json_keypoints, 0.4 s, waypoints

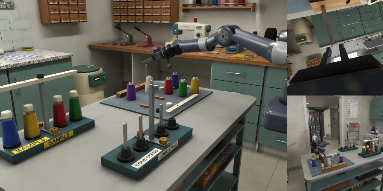R 921 -115 968, 87 21 -44, -23 97 0, 28. Base. Camera -32 1207 1274, 56 -77 -31, -81 -59 -1
{"arm": {"points": [816.0, -139.8, 1020.4, 926.4, -138.1, 967.7, 915.5, -91.7, 967.9]}, "base": [0.0, 0.0, 0.000]}

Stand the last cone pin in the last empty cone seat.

{"arm": {"points": [816.4, -139.7, 984.5, 926.8, -137.8, 931.8, 915.8, -91.4, 932.0]}, "base": [0.0, -0.1, 0.000]}
